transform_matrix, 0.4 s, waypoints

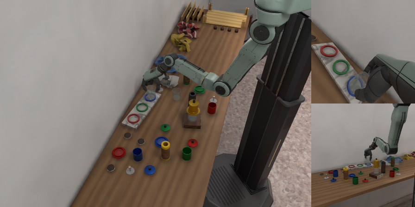R 442 -454 945, 0 0 -100, 85 -53 0, 32, tips 20 20 149, 20 88 150, 8 54 76, -14 52 67. Base. Camera 902 842 2180, -25 -67 -70, -93 38 -3
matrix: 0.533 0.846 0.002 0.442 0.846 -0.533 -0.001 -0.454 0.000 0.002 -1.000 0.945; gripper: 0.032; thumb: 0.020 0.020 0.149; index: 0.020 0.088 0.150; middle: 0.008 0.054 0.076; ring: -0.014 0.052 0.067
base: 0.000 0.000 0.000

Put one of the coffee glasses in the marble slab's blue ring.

matrix: 0.533 0.846 0.002 0.447 0.846 -0.533 -0.001 -0.465 0.000 0.002 -1.000 0.937; gripper: 0.017; thumb: 0.022 0.043 0.145; index: 0.023 0.067 0.145
